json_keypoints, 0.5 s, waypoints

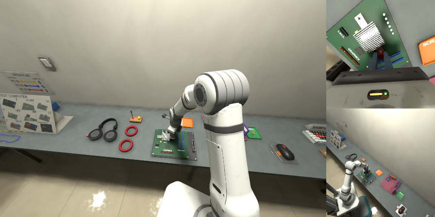R 435 297 67, 0 1 -100, 99 -12 0, 17. Head 24 43. Camera -1 185 735, 67 30 -68, 41 -91 0
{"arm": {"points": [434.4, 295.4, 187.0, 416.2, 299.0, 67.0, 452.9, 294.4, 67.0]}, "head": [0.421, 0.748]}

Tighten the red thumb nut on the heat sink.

{"arm": {"points": [433.8, 294.1, 186.7, 431.6, 304.7, 66.7, 435.6, 285.1, 66.6]}}
